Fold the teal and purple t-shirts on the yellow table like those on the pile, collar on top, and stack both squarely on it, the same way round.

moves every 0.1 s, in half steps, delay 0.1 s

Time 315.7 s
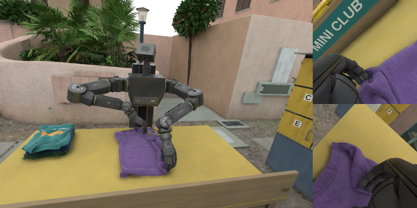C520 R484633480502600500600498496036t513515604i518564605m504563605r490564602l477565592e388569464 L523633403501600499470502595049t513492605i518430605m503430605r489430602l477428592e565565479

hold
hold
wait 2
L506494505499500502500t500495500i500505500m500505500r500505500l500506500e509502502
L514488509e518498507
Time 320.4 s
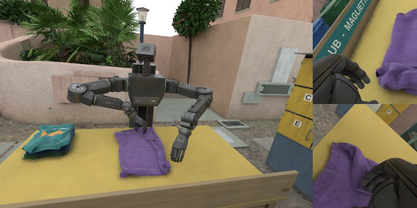C520 R484633480502600500600498496036t513515604i518564605m504563605r490564602l477565592e388568464 L535623404497600496549504587029t513481604i518439605m503440605r489439602l476437592e583562490

L493502502499528502500
L493502502497528500500
L493502502497528500500
L493502502497528500500
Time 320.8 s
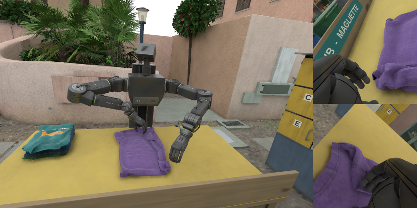C520 R484633480502600500600498496036t513515604i518564605m504563605r490564602l477565592e388568464 L534624403496600496563506577029t513481604i518439605m503440605r489439602l476437592e583567489

L492502504499528502500
L493504502499526502500
L490504502499526502500e477530487
L490504502499526502500e474526484
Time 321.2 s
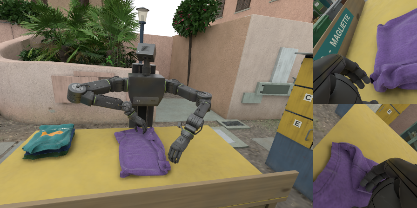C520 R484633480502600500600498496036t513515604i518564605m504563605r490564602l477565592e388568464 L534624403494600496574507567029t513481604i518439605m503440605r489439602l476437592e581571488

L490502502499526502500
L493500502499524502500
L492502504497524503500
L492502504497524503500
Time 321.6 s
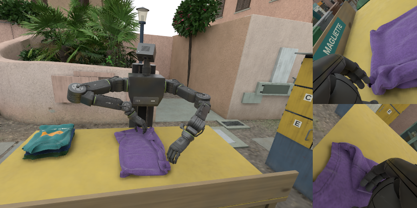C520 R484633480502600500600498496036t513515604i518564605m504563605r490564602l477565592e388568464 L533624403493600496583508556029t513481604i518439605m503440605r489439602l476437592e579573487

L493502505499522502500
L493502505497520500500
L493502505499518502500
L493502505499518502500
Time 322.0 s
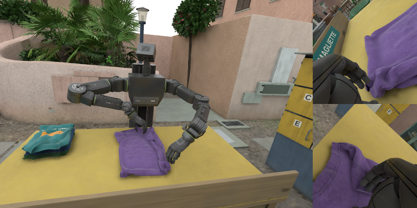C520 R484633480502600500600498496036t513515604i518564605m504563605r490564602l477565592e388568464 L532625403491600496588510546029t513481604i518439605m503440605r489439602l476437592e576575485

L493502505500516500500
L493500505500514500500
L495500503498510499500
L496500505
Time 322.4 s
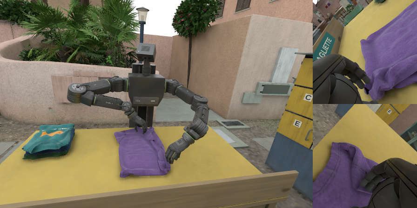C520 R484633480502600500600498496036t513515604i518564605m504563605r490564602l477565592e388568464 L532625402490599497592510539029t513481604i518439605m503440605r489439602l476437592e574576484

hold
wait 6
L496506502499500502500t500499500i500501500m500501500r500504500l501504500
L493516499498502506500t500494499i500503499
L491526498496504507500t500499500i500501500r500501500l500502500
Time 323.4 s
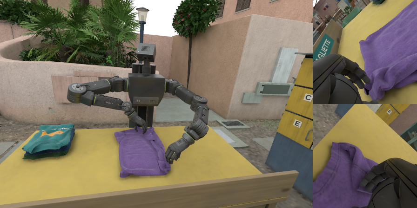C520 R484633480502600500600498496036t513515604i518564605m504563605r490564602l477565592e388568464 L531626402490599496592511537029t513481604i518440605m503440605r489441602l477439592e573577483

L491532498495504509500t500497500i500502500r500501500l500501500
L492536501495504509500t501487497i500507499m500504499
L493538502495502509500t500501500i500500501m500500501l500501500
L495536506496500507500t501492498i500504499m500503499
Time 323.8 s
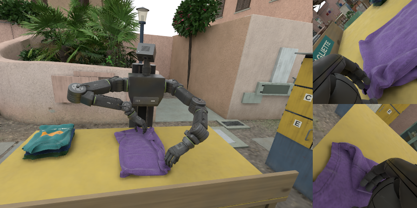C520 R484633480502600500600498496036t513515604i518564605m504563605r490564602l477565592e388568464 L530631401484599494592517535017t513473603i518445604m503442604r489442602l477440592e570581483

L496530507496500507500t499507502i500498501m500500501
L497520510
L496510507t499506502
L496504507
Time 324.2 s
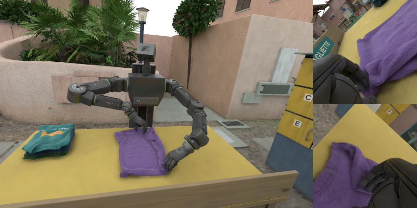C520 R484633480502600500600498496036t513515604i518564605m504563605r490564602l477565592e388568464 L530635401480598493592521534022t512477604i518443605m503443605r489442602l477441592e569585483

hold
hold
hold
L498498509500500497500t500496500i500503500m500503500r500502500l500503500
L498498509501500496500t500494500i500506500m500506500r500504500l500505500
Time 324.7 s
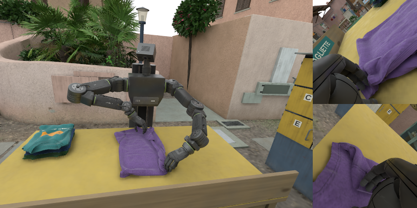C520 R484633480502600500600498496036t513515604i518564605m504563605r490564602l477565592e388568464 L530636400480598493592521534022t512478605i518444606m503443606r489443602l477441592e569585483

L498498509502500494500t500494500r500505500l500505500
L498500509502500491500t500494500i500506500m500506500r500505500l500505500
L498500509502500491500t500495500i500506500m500506500r500505500l500505500
L498500509503500490500t500495500i500506500m500506500r500505500l500505500
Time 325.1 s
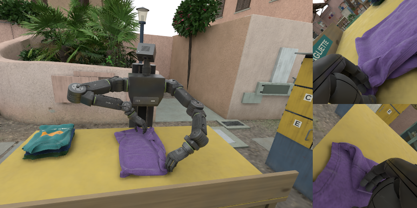C520 R484633480502600500600498496036t513515604i518564605m504563605r490564602l477565592e388568464 L530636401483598494592518534010t512472605i518450606m503450606r489448602l477447592e568584483

L500498510503500490500t500495500i500506500m500506500r500505500l500505500
L500498510503498490500t500495499i500507499m500506499r500505500l500505500
L501498508503500490500t500494500i500507499m500506500r500505500l500505500
L501500508503500490500t500495500i500506498m500506500r500505500l500505500
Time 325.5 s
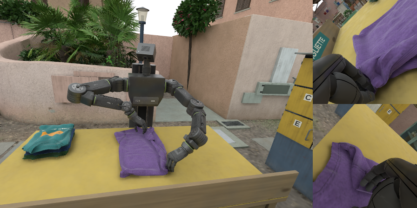C520 R484633480502600500600498496036t513515604i518564605m504563605r490564602l477565592e388568464 L531636401489599496593512535000t512466605i518457606m503458605r489455602l476454592e568583482

L501500508503500490500t500495500r500505500l501505500
L501500508503500490500t501491497i499505498m500502498r500506500l501505500
L500498510502500491500t503479492i499510496m501505497
L498498509t504469485i498515492m501508495
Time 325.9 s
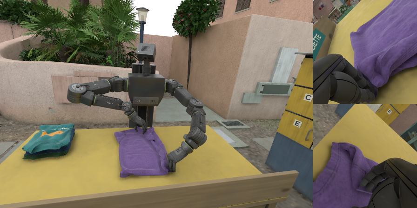C520 R484633480502600500600498496036t513515604i518564605m504563605r490564602l477565592e388568464 L532636401494600498594507535000t511465605i519461605m503460605r489461602l477460592e567581481

L498498509501500496500t505467483i497516491m501509495
Lt505471485i495513493
Lt505474485i497514492
hold
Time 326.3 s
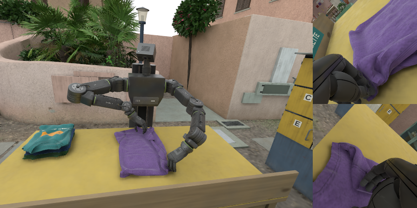C520 R484633480502600500600498496036t513515604i518564605m504563605r490564602l477565592e388568464 L532636401495600498594505535000t511458603i518462604m503459606r489462602l477460592e567581481

Li497515492
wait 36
L496500507
L496502507
hold
L495502509
L497504510
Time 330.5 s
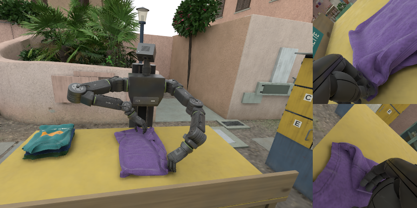C520 R484633480502600500600498496036t513515604i518564605m504563605r490564602l477565592e388568464 L532637401495600498594505535000t511458603i518462604m503459606r489462602l477460592e566581481

L498504509
L505502509
L512502510
L521502512
R498502506 L524502512
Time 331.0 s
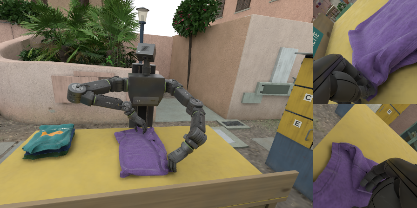C520 R484633481502600500600498496036t513515604i518564605m504563605r490564602l477565592e388568464 L533637401495600498594505535000t511458603i518462604m503459606r489462602l477460592e567581481

L525502513
L527502512
L527502512
L527504512
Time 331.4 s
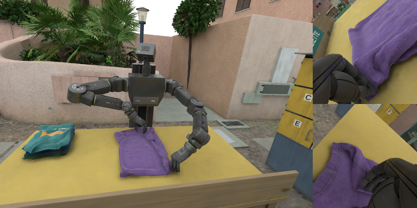C520 R484633481502600500600498496036t513515604i518564605m504563605r490564602l477565592e388569464 L537637402495600498594505535000t511458603i518462604m503459606r489462602l477460592e569582482

L525502513
L525502513
L525502513
L525504513
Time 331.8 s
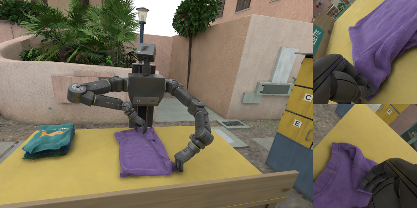C520 R484633481502600500600498496036t513515604i518564605m504563605r490564602l477565592e388569464 L542637402495600498594505535000t511458603i518462604m503459606r489462602l477460592e570582483

L525504513
L525502513
L525502513
L523502513
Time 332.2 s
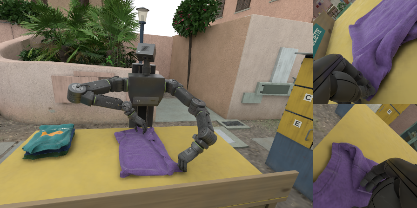C520 R484633481502600500600498496036t513515604i518564605m504563605r490564602l477565592e388569464 L545637403495600498594505535000t511458603i518462604m503459606r489462602l477460592e571582484

L517504514
hold
hold
hold
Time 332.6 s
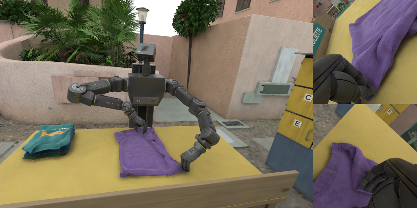C520 R484633481502600500600498496036t513515604i518564605m504563605r490564602l477565592e388569464 L548637403495600498594505535000t511458603i518462604m503459606r489462602l477460592e572582484

Lt505475486
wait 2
L503502513
L506502515
L509502520
L511504522
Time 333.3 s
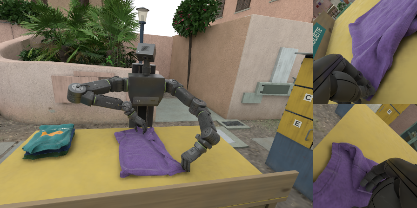C520 R484633481502600500600498496036t513515604i518564605m504563605r490564602l477565592e388569464 L549637404495600498594505535000t511458603i518462604m503459606r489462602l477460592e573582485

L511504522
L509502520
L506502518
hold
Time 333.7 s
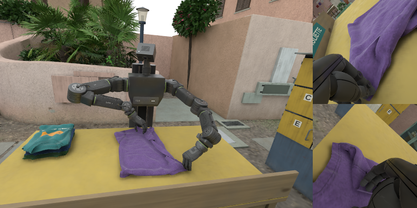C520 R484633481502600500600498496036t513515604i518564605m504563605r490564602l477565592e388569464 L551637405495600498594505535000t511458603i518462604m503459606r489462602l477460592e575582486

hold
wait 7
L498496509t505479488i498512494m501508496r500498500l499498500
L497492510501502498500t503495497i500499499m500497499r499490501l498490501
L497488510501506498500t502515501i501485502m500489501r500482501l499482501
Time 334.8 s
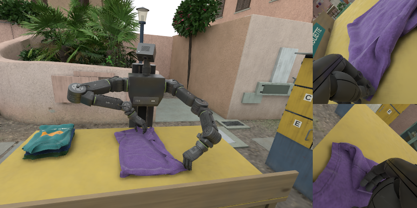C520 R484633481502600500600498496036t513515604i518564605m504563605r490564602l477565592e388569464 L551637406495600498594505535000t511458603i518462604m503459606r489462602l477460592e576582487

L494484511500508497500t502522501i501480501m500481501r500484500l500481500
L492482509500510497500t502522502i500483501m500486500l501488499
L490482510500510497500i499489500r501493499l501494499
L488486508500510497500i499496500
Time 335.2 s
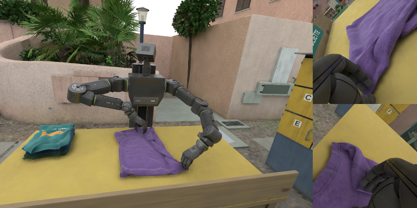C520 R484633480502600500600498495036t513515604i518564605m504563605r490564602l477565592e388568464 L551635406496600499595504530022t513477604i519444605m503442606r489444602l476440592e576581486

L485490509500510497500
L485492509500510497500
L485496509501510498500
L487496510501510498500
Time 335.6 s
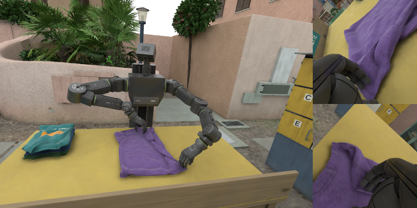C520 R484633480502600500600498495036t513515604i518564605m504563605r490564602l477565592e388568464 L550634406497600499597503526027t513480604i518441605m503441606r490441602l477439592e574580485

L485498509500510497500
L487498510500508497500
L490498510500508497500
L491498511
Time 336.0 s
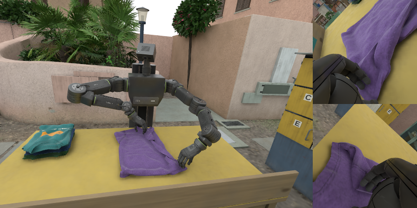C520 R484633480502600500600498495036t513515604i518564605m504563605r490564602l477565592e388569464 L549633406498600499598502520027t513480604i518441605m503441606r490440602l477439592e571580483

hold
hold
hold
L492498509501498498500
L491498505501494498500
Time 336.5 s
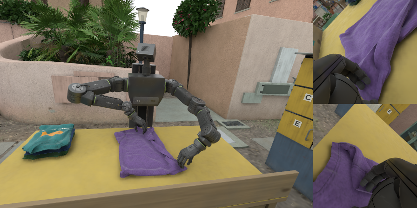C520 R484633480502600500600498495036t513515604i518564605m504563605r490564602l477565592e388569464 L548633406498600500598502518027t513480604i518441605m503441606r490440602l477439592e569579482

L487498503498492499500
L487498503498490499500
L489498501498490499500
L490498502500488500500
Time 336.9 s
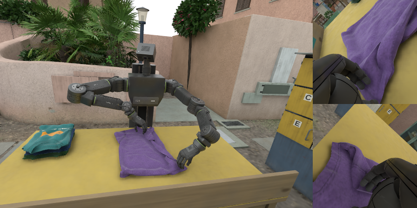C520 R484633480502600500600498495036t513515604i518564605m504563605r490564602l477565592e388569464 L547633404499600500598501521027t513480604i518441605m503441606r490440602l477439592e569579482

L490500502500488500500
L491500505498488499500
L492500506498490499500
L494502508498490499500
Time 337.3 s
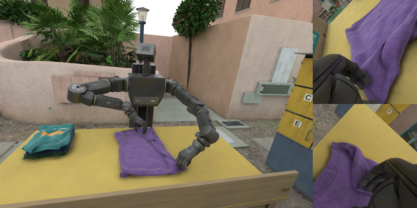C520 R484633480502600500600498495036t513515604i518564605m504563605r490564602l477565592e388569464 L546634403498600500596502527027t513480604i518441605m503441606r490440602l477439592e568579482

L495506509
L495512512
L495510512
hold
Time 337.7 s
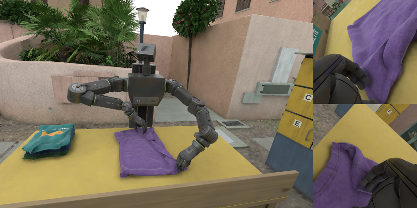C520 R484633480502600500600498495036t513515604i518564605m504563605r490564602l477565592e388569464 L546635402499600499595501531027t513480604i518441605m503441606r490440602l477439592e569581482

hold
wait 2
L495500512
L495502512
L495504512
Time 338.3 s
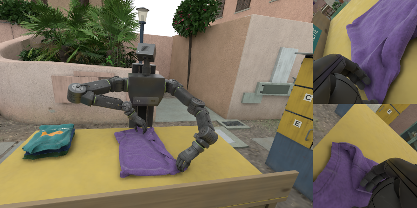C520 R484633480502600500600498495036t513515604i518564605m504563605r490564602l477565592e388569464 L546636402499600499595501531027t513480604i518441605m503441606r490440602l477439592e569581482

L495506512
L495506512
L495506512
L495506512
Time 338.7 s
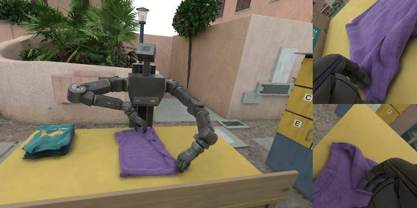C520 R484633480502600500600498495036t513515604i518564605m504563605r490564602l477565592e388569464 L546637402499600499595502531027t513480604i518441605m503441606r490440602l477439592e569581482

L495506512
hold
L497504510
Li500499500
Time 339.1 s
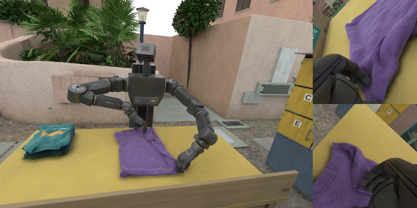C520 R484633481502600500600498496036t513515604i518564605m504563605r490564602l477565592e388569464 L546637402499600499595502531027t513481604i518441605m503441605r490440602l477439592e569582482

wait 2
L495504512t499498500i500502500m500503499r500502500l500503500
Lt499496500i500504500m500505500r500504500l500505500
L494504511m500505500r500504500l500505500
L494504511t500495500i500504500m500505500r500504500l500505500
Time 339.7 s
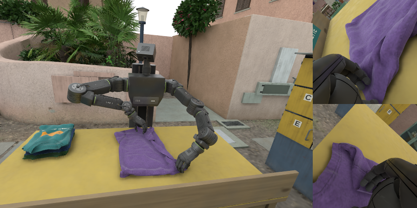C520 R484633481502600500600498496036t513515604i518564605m504563605r490564602l477565592e388569464 L546637402499600499595501531023t513479604i518443605m503444605r490443602l476442592e568581482

L493504512t500495500i500504500m500505500r500504500l500505500
L493504512i500504500m500505500r500504500l500505500
L493504512t500495500i500504500m500505500r500504500l500506500
Lt500495500i500504500m500505500r500504500l501506500
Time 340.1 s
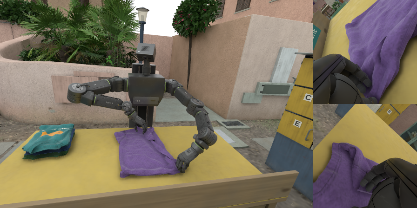C520 R484633481502600500600498496036t513515604i518564605m504563605r490564602l477565592e388569464 L545637402499600499595501531014t512475605i518447605m503450605r490448602l476448592e568582482

L493504512t501495500i500504500m500506500r500504500l501506500
L494504511t501494500i500505500m500506500r500505500l500506500
L494504511t501494500i500505500m500506500r500505500l500505500
L494504511t500494500i500505500m500506500r500505500l500505500
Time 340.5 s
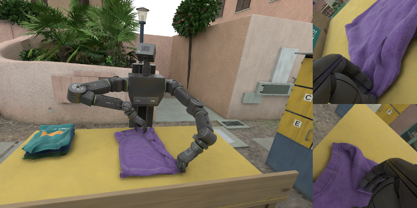C520 R484633481502600500600498496036t513515604i518564605m504563605r490564602l477565592e388569464 L545637402499600499595502531006t512471605i518451605m503455606r490452602l477455592e568582482

Lt500493499i500505500m500506499r500505500
Lt500492499i500506499r500505500
Lt500495500i500506499m501504499r500505500
L497504513t500497499i500506498
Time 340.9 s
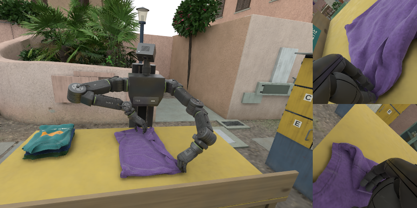C520 R484633481502600500600498496036t513515604i518564605m504563605r490564602l477565592e388569464 L545637402499600499595502531000t513469606i518456606m502459606r490458602l477460592e567581482

Lt501488496i499505498m501505498
Lt502477491i498511496m501508496
Lt503467484i497516493m501510494
Lt504465482i498518492m502511494
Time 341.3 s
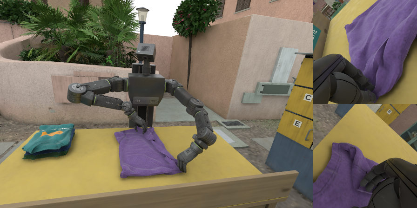C520 R484633481502600500600498496036t513515604i518564605m504563605r490564602l477565592e388569464 L545637402499600499595502531000t513468606i518457606m503460607r490461602l477460592e568581482

hold
hold
hold
Lm502509494
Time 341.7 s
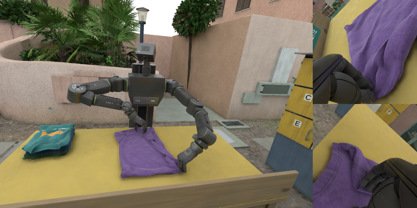C520 R484633481502600500600498496036t513515604i518564605m504563605r490564602l477565592e388569464 L545637402499600499595502531000t513467606i517457606m502461606r490461602l477460592e568581482

hold
hold
hold
hold
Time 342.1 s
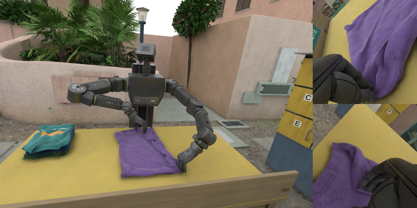C520 R484633481502600500600498496036t513515604i518564605m504563605r490564602l477565592e388568464 L545637402499600499595502531000t513467605i517457606m504460606r490462602l477460592e568581482

L495494512
L494490511501498498500
L492482509501496498500
L491474508
L488466505500496500500
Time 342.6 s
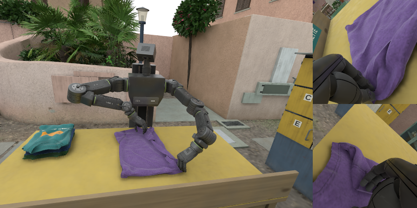C520 R484633480502600500600498496036t513515604i518564605m504563605r490564602l477565592e388569464 L544636402499600500595501532000t513466605i517457606m504460606r490462602l477460592e568581482

L483462504500496500500
L480464502500496500500
L476468501500496500500
L470476499500494500500
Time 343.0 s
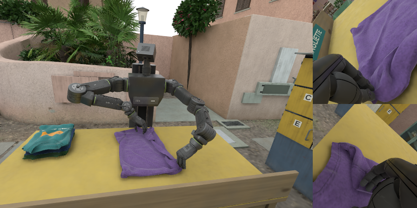C520 R484633480502600500600498495036t513515604i518564605m504563605r490564602l477565592e388568464 L542630401499600500594501534000t513466605i517457606m504460606r490462602l477460592e568579481

L464486496500494500500
L461494497500492500500
L460500495500492500500
L464506496498492499500
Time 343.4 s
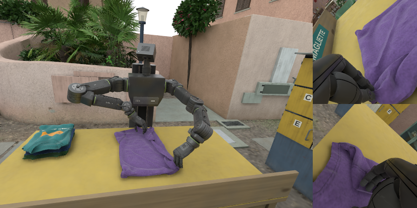C520 R484633480502600500600498495036t513515604i518564605m504563605r490564602l477565592e388569464 L538628399498600500593501537000t513466605i517457606m504460606r490462602l477460592e566577480

L467510499498494499500
L473514501498494499500
L479514503
L484512507
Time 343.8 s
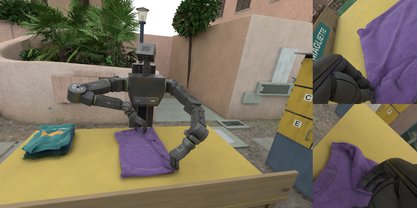C520 R484633480502600500600498495036t513515604i518564605m504563605r490564602l477565592e388569464 L533630397499600500591501541000t513466605i517457606m504460606r490462602l477460592e563578479

L490506510500498500500
hold
hold
hold
L500496510498498499500
